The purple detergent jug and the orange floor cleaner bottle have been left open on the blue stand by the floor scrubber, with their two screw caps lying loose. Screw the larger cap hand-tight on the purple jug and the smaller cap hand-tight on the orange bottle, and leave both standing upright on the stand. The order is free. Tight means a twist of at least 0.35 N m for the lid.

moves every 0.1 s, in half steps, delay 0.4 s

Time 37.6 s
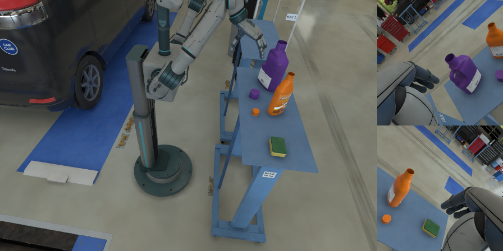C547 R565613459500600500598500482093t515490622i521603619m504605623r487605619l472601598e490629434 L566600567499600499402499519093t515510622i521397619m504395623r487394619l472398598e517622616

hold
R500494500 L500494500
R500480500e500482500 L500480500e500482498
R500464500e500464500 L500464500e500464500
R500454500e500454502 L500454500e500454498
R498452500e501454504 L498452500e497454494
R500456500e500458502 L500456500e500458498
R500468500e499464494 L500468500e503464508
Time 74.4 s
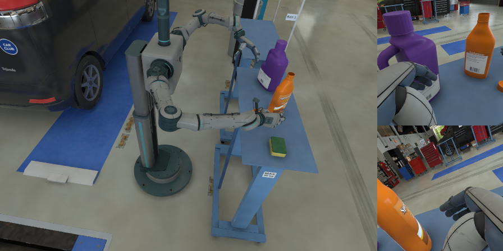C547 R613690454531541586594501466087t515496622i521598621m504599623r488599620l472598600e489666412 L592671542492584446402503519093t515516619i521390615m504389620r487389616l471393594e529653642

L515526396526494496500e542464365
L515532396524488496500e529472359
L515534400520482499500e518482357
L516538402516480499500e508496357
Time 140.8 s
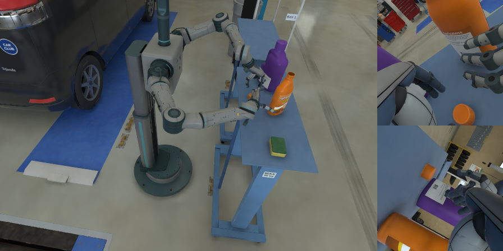C547 R611690474592528528471500596093t514466609i521628603m504627607r485612611l468601597e493670413 L601691507500600500400500494052t515485622i524419623m506419623r492469578l482468570e555639591

R539514516t500511507i500487509m500487509r500488509l501490509 L506536499t500499500
R548518518t500511506i500489508m500488508r500488508l500490508 L506544499e510524498
R552518518t500510505i500489507m500488508r500488507l500491507 L504548497
R551516516i500488506m500488505r500486504l501490507 L504546499
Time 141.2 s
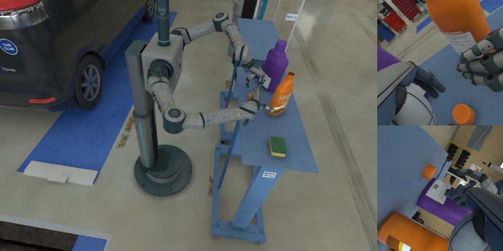C547 R612691474592528528471500596093t515468609i521623606m504625610r487624607l470617585e494671413 L601692507500600500400500494051t515486622i524420623m506420623r492469578l482468570e556639591

R545514513t500504501i500494503m500489503r500494502l501492505 L502540500
R536512510t500502501i500496502m500495501r500495501l500497502 L502534500
R528508507t500506502i500498501m500496500r500497500l500499501e528516520 L500526500
R519506507t500509502i500496501r500497500l500501500e515518514 L500516500
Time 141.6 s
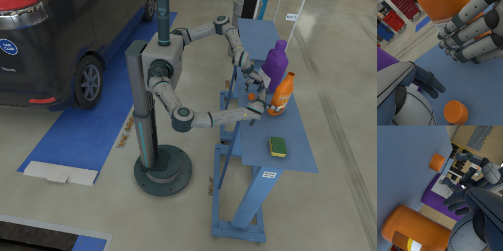C547 R621694478592528528471500596093t515481618i521608617m504610620r488610617l471606595e504672418 L602701507500600500400500494050t515485622i524420623m506420623r492469578l482468570e557643591

Rt500504501i500498501l500498501 L500508500
Rt500509501i500495501m500497500
Rt500503500i500501500m499500500
Rt500502500
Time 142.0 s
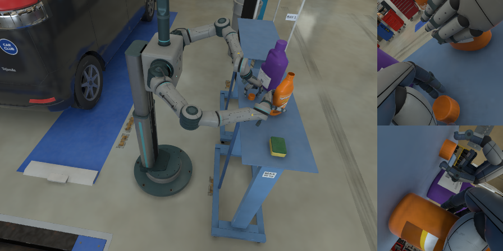C547 R630696480592528528471500596093t515487621i521601620m504601623r488601620l472600599e511675423 L603708506500600500400500494050t515485622i524420623m506420623r492469578l482468570e558646590

Rt500507501i500499500m500498500
R502500500t500501500i500501500m501500500
Rt500499500i500499500m500501500
R500500500i500501500m500502500
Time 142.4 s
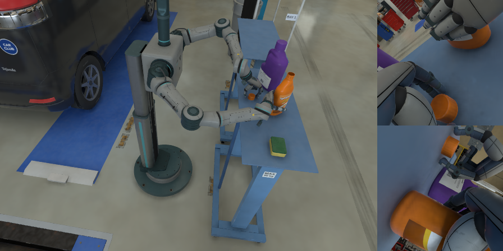C547 R631697481592528528471500596086t515496622i521597621m504598623r488599619l472598600e512676424 L603709506500600500400500494050t515485622i524420623m506420623r492469578l482468570e558646590

hold
hold
Rt500504500i500499500m500495500r500495500l500502499 Lt500496500i500505500m500506500
Ri500496501
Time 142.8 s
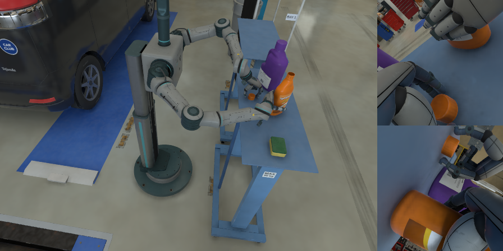C547 R631697481592528528471500596085t515498622i521599621m504598623r488599619l472597601e512676424 L603709506500600500400500494050t515485622i524420623m506420623r492469578l482468570e558646590

Rm500495500r500495500 Li500505500m500506500
Rt500504500i500503499m500495500r500495500 Li500505500m500506500
Rt500504500i501500500m500495500r500495500 Lt500499500i500505500m500506500
Ri500499501m500495500r500495500 Lt500498500i500505500m500506500
Rt500503500i500503500m500495500r500495500l500503498 Lt500496500i500505500m500506500
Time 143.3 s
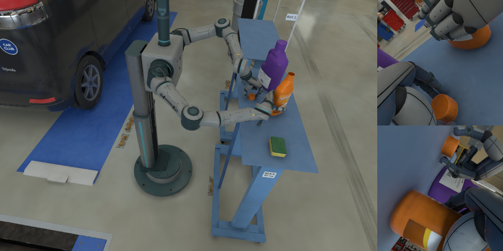C547 R631697481592528528471500596085t515498622i521598621m504597623r488597619l472598600e512676424 L603709506500600500400500494046t515483622i524422623m506423623r492469578l482468570e558646590

Rt500503500i500503499m500495500r500495500 Lt501500500i500505500m500500499
Ri500497501m499500500r500499500l500503498 Li500505500
Rt500503500i500497501m500501500r500501500l500503498 Lt500494499i499502500m500505499
Ri500502500l500502499 Lt501484497i499505499m500510498r500501496l501501498
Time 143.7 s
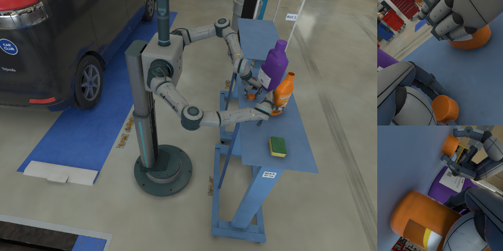C547 R631697481592528528471500596075t515503622i521596621m504590623r488590619l472599600e512676424 L603709506500600500400500494037t515481622i524429623m506430623r492469578l482468570e558646590

Rt500502500i500497501 Lt501481496i499506499m500510498l501501496
Rt500497500i500496501 Li499507498r500501496l502501496
Ri500495501 Lt501482496m499510497r500501496l502500496
Ri500495501 Lr500501496l502500496
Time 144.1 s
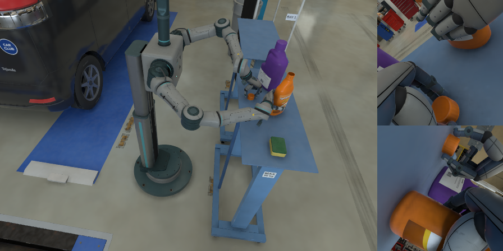C547 R631697481592528528471500596072t515505622i521597621m504588623r488588619l472602598e512676424 L603709507500600500400500494036t515482622i524432623m506430623r492469578l482468570e558646590

Rt500498500i500496501 Li499507499r500501496l501501496
Ri500491501 Lr500501496l501501496
Lr500501496l500501496
Rt500501500i500499500l500499501
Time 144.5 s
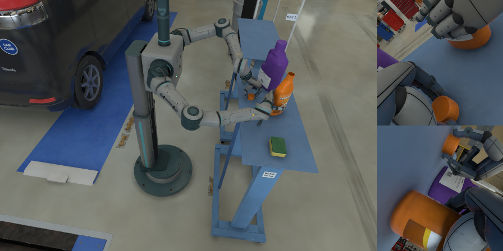C547 R631697481592528528471500596071t515505622i521593622m504590623r488589619l471604597e512676424 L603709506500600500400500494033t515480622i524433623m507432623r492470574l483469566e558646590

Rt500512500i499495501m500496500r500498500 Lr500501496l500500498
Rt501528497i499487501m500492500r500496500l500498501
Rt503541491i499477500m500488499r500494500l500497502 Lr500500496l500499499
Rt503536490i499477499m500489498r500494500
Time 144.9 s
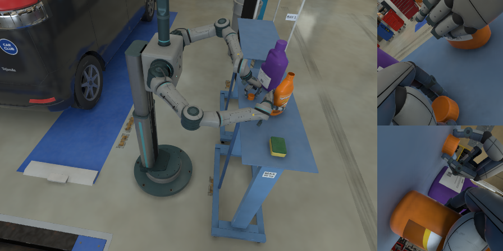C547 R631697481592528528471500596070t515503622i521587623m504590623r488589619l471604597e512676424 L603709506500600500400500494033t515480622i524433623m506432623r492471570l484470561e558646590

Rt503536489i499475498m500487498r500494500l500499500
Rt503536489r500493500l500499500 Lm500510496r500500497l501500500
Ri500475498
Rt503536488l500501499
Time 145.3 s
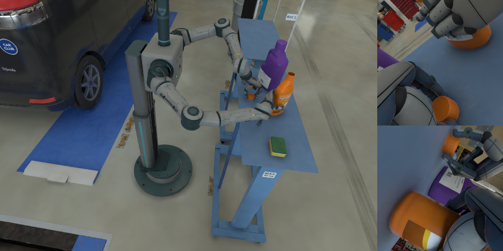C547 R631697481592528528471500596057t515514622i521585623m504586623r488587619l471602598e512676424 L603709507500600500400500494033t515480622i524433623m506432623r492472567l483470558e558646590

hold
hold
L500478500e498496502
L498452500500496500500e494482503
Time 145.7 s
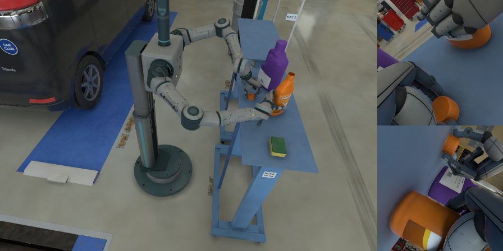C547 R631697481592528528471501596056t515514622i521585623m504586623r488586619l471600599e512676424 L603709507500600500400500494033t515480622i523433623m506433623r492472565l483469557e558646590

L497424505500486500500e489464494
L495410507500476500500e481448485
L493414507500470500500t500481495m499511496e478444477
L493420507500466500500t500479494i499508498m499512496e477446471
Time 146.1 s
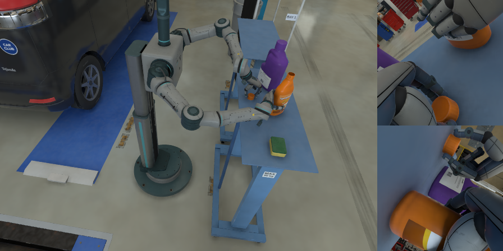C547 R631697481592528528471501596056t515514622i521585623m504586623r488586619l471601598e512676424 L603709507500600500400500494033t515480622i523433623m506433623r492472564l483469557e558646590

L493428507502464500500t501477493i499510497m499513495e475450470
R498500500 L493432507502466500500t501476493i499510498e472452468
R488500510 L493434507500466500500m500514495e470454467
R475500522 L493434509500464502500e470458467
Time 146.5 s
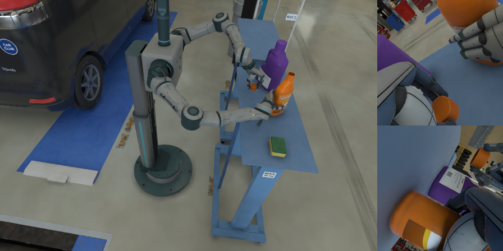C547 R631697481592528528471501596056t515514622i521585623m504586623r488586619l471601598e512676424 L602693508500600499402500481033t515480622i524433623m506433623r492472564l483469557e555636588

R460500539 L491432510500464502500t502479494i499509498m500513495e467460463
R450500549 L492434512502466500500t502477494i499510498m500514495e465460461
R444498554 L492434512502466500500t502480495i499508498m500513495e454458455
R444498554 L492434512500466500500t502482496i499507499m500512496e446456446
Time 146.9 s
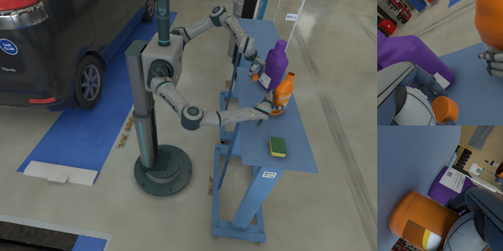C547 R630697481592527527471501596056t515514622i521584623m504585623r488585619l471601598e512676423 L601676510500600499411500454032t514480622i524433623m505432623r492472564l483469557e549626582

R446498554 L493434509500464500500t502483496i499506499m499511496e441462441
R448498551 L493436509500466500500e447474438
R448498549 L493442509500470500500t501482495i499507498e458490442
R448498549 L493450509500474500500t501483496m500511496e469500448
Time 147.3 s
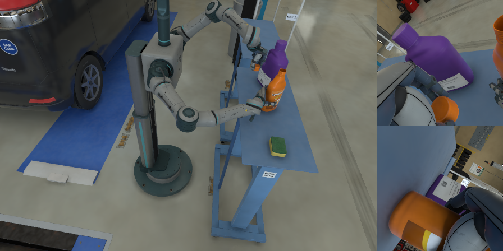C547 R621697490592528527472501596056t515513622i521584623m504585623r488585619l471601598e507675420 L599661512500600500427500432032t514480622i524433623m506432623r492472564l483469557e541617573

R453498547 L495464507502480500500e481504459
R462498539 L496476503502486500500e491506469
R470498527 L498486502e495504483
R479498520
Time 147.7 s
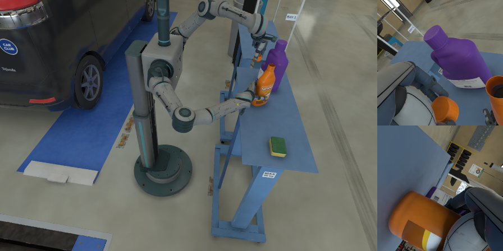C547 R610697501592528527472501596056t515513622i521584623m504585623r488585619l471601598e503673417 L598648514500600499446500416033t514480622i524433623m506432623r492472564l483469557e529611561

R488498512
hold
hold
hold
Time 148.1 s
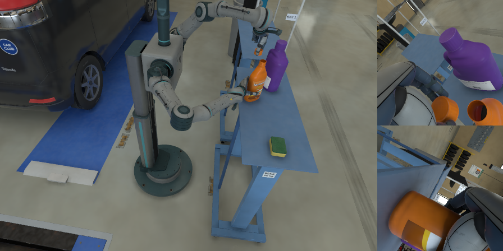C547 R602697509592528527472501596056t515513622i521584623m504585623r488585619l471601598e501669416 L597642515500600500456500410033t514480622i524433623m506432623r492472564l483469557e526612554

R498498500502500500500
L498500500e514504510
Le523508516
Le523510516
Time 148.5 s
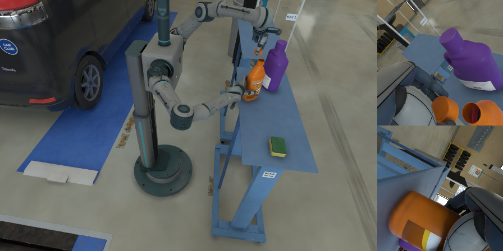C547 R600697510592528527471501596056t515513622i521584623m504585623r488585619l471601598e501668416 L597642515500600500455500410033t514480622i524433623m506432623r492472564l483469557e526612554

L502500498e520510509
L505502493e515514495
L510504486e513520484
L515506479
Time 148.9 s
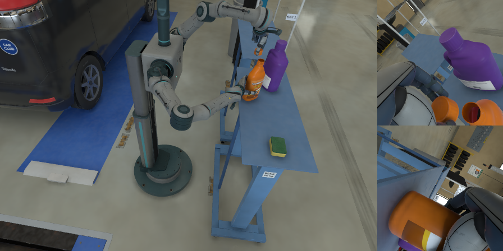C547 R600697510592528527471500596056t515513622i521584623m504585623r488585619l471601598e501669416 L597642515500600500455500411033t514480622i524433623m506432623r492472564l483469557e529613556

L518508477
L511506484t502483496i498506499m500512496
L503504493
L500500500
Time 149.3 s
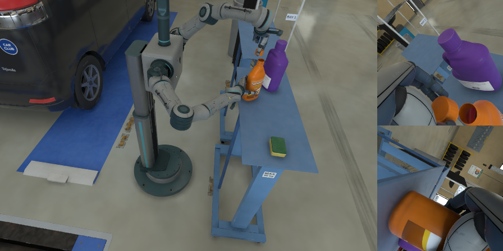C547 R600697510592528527471501596056t515513622i521584623m504585623r488585619l471601598e501668416 L598642514500600500456500410033t514480622i524433623m506432623r492472564l483469557e532616556

hold
hold
hold
hold
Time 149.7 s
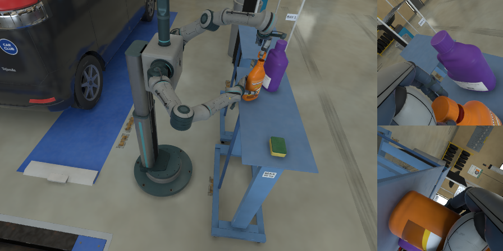C547 R600697510592528527471500596056t515513622i521584623m504585623r488585619l471601598e501668416 L601643510500600500456500410033t515480622i524433623m507432623r492472564l483469557e534621550

hold
L498498500
hold
hold
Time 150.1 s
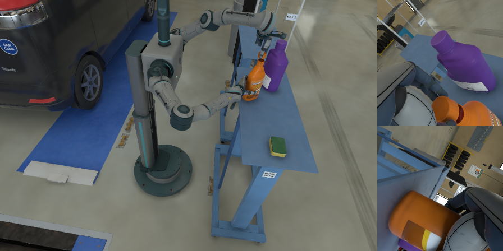C547 R600697510592528527471500596056t515513622i521584623m504585623r488585619l471601598e501668416 L601644510500600500456500410033t515480622i523433623m507432623r492472564l483469557e534621550

L498502500500504500500
L500502498500510500500
L502504498498514500500e499488516
L501506496498516500500
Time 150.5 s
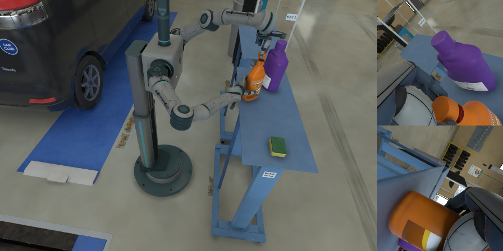C547 R600697510592528527471500596056t515513622i521584623m504585623r488585619l471601598e501668416 L601643510500600500456500410033t515480622i523433623m507432623r492472564l483469557e534621550

L501506496500516500500e497484517
L502506498500514500500
L502506498500510500500
L500508498e495494505
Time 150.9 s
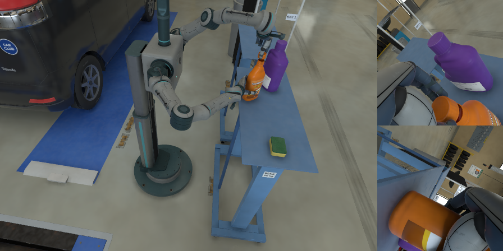C547 R600697510592528527471500596056t515513622i521584623m504585623r488585619l471601598e501669416 L601644510500600500450500413033t515480622i523433623m507432623r492472564l483469557e534619552

L500506500500502500500e492494499
L498500500e496498501
L498498500
hold
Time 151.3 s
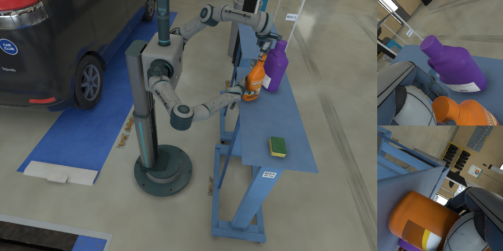C547 R600697510592528527471500596056t515513622i521584623m504585623r488585619l471601598e501668416 L602645509500600500441500419033t515480622i523433623m507432623r492472564l483469557e534617556

hold
hold
L500500502
L500504502
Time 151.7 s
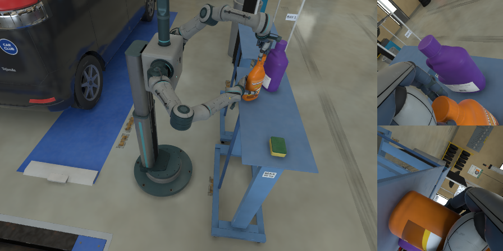C547 R600697510592528527471500596056t515513622i521584623m504585623r488585619l471601598e501668416 L602646509500600500441500420033t515480622i523433623m507432623r492472564l483469557e533616556

L500508502
L500510500
Rt502538489i498477498m501489498r501494500l500501500 L498510500
L498510500
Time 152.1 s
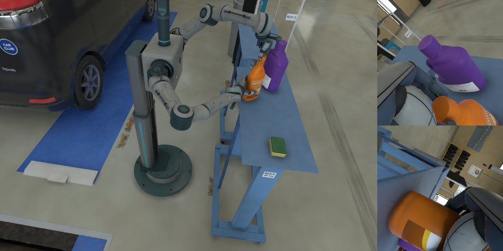C547 R600697510592528527471500596056t515513622i521584623m504585623r488585619l471601598e501668416 L602646509500600500441500420033t515480622i523433623m507432623r492472564l483469557e533616556

L498510500t500483496i500506499m499512495
Rr500495500l501499501 L500510500
L500510500
Rl500498501 L498510500
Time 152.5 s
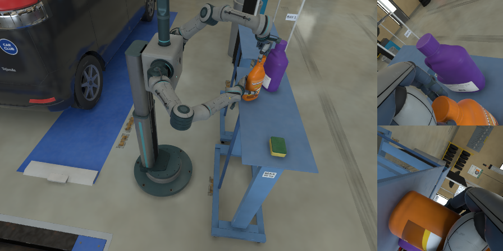C547 R600697510592528527471501596056t515513622i521584623m504585623r488585619l471601598e501668416 L602648509500600500441500420033t515480622i523433623m507432623r492472564l483469557e533616557

L498510500
L500508500
Rl500501499
R500500500500500500500 L500500500t500480495i499506499m499513495
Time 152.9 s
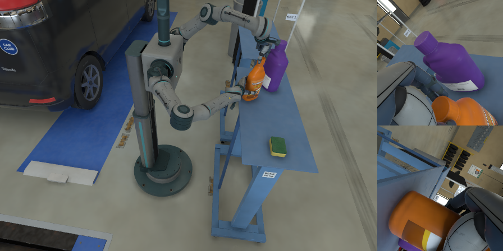C547 R600697510592528527471500596056t515513622i521584623m505585623r488585620l472602598e501668416 L602651509500600500441500420033t515480622i524433623m506433623r492472564l483469557e533616557

Lt501478494i499507498m499514494
hold
hold
L498500500
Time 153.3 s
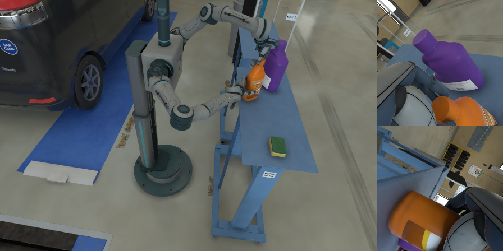C547 R600697510592528527471501596056t515513622i521584623m505585623r488585620l471600599e501668416 L602652509500600500441500420033t515480622i524433623m506433623r492472564l483469557e533616558

hold
Lt501479495m500514495
L500500500500514500500t500483496i499505500m500512496
L500500498500538500500
L498502500500564500500t500482495i499506499e516482582
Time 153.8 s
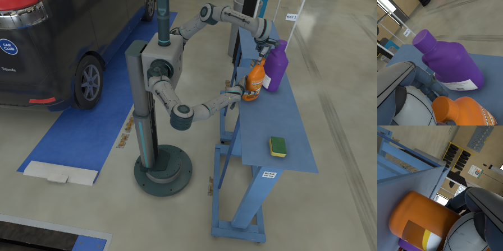C547 R600697510592528527471501596056t515514622i520584623m505585623r488585620l471601598e501668416 L602652509500600500441500420032t515480622i524433622m506433623r492472564l483469557e533616558

L498502500500584500500t500481495i499507498m500513495
L500502498498594500500t500478494i498508498m500514494e536514616
L499502496498598500500t500477494i498509498m499515494
L498502498498600500500e544550602
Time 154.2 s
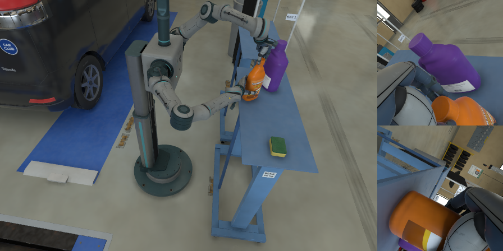C547 R600697510592528527471501596056t515514622i520584623m505585623r488585620l471601598e501668416 L602652509500600500435500424033t515480622i524433623m506433623r492472564l483469557e534614562

L496502499500600500500
L498502500500600500500e540568570
L498502498498598500500
L498502500498598502500e536568530
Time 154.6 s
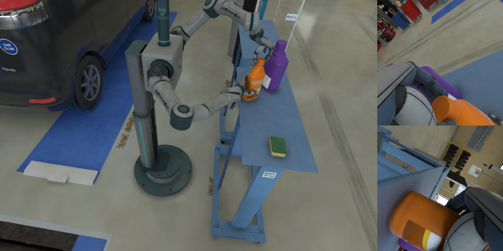C547 R600697510592528527472501596056t515514622i520584623m505585623r488585620l471601598e501668416 L602652509500600500403500477032t515480622i524433623m507433623r492472564l483469557e541616585

L498502500500598502500
L500502500500598502500e532560484
L498500500498598502500
L498500500498598502500t499477494
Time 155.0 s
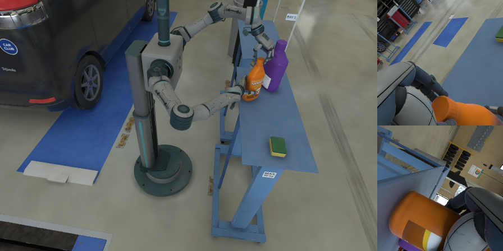C547 R600697510592528527471501596056t515514622i520584623m505585623r488585620l471601598e501668416 L601652508501600500417500556032t516480622i524433623m505433623r492472564l483469557e549629600

L498500500500598500500e517518422
L498500500500586500500
L498500500500566500500
L500500502502540500500
